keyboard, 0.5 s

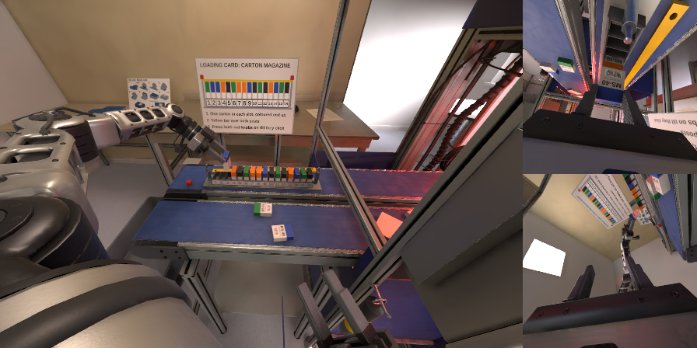R 90 318 111, -41 -26 88, -47 88 4, 57. L -140 346 552, 71 71 -3, 5 0 100, 43. Base. Head 36 38. Camera 1372, 0 61 79, 100 0 0

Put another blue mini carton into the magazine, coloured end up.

L> f44 w1 x5
